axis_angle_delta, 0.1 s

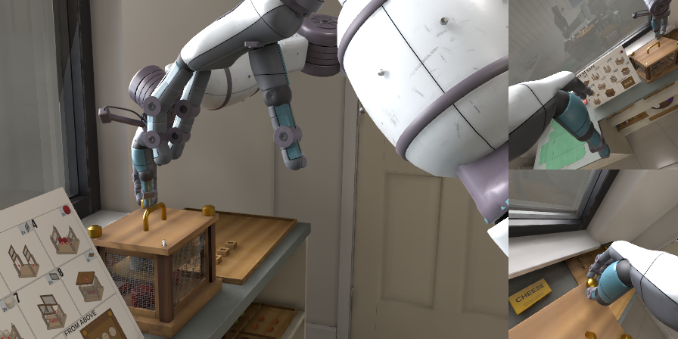R 830 35 188, -2 4 -100, 51 -86 -5, 17, tips 21 39 153, 34 77 154, 8 75 154. L 459 546 411, 0 1 -100, -100 2 0, 119, tips 21 14 152, 30 -130 154, 6 -130 154. Base. Camera 230 1171 543, 30 -93 -23, -95 -31 0

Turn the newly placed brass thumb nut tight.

right position: 0.1 0.1 0.0; rotation: -0.04 0.00 -1.00 26.5; gripper: 0.2; thumb: 0.2 0.9 -0.2; index: -0.1 -0.5 -0.1; middle: 0.0 -0.3 -0.2
left position: 0.0 0.0 0.0; rotation: -0.95 -0.32 -0.03 0.1
base: 0.0 0.0 0.0
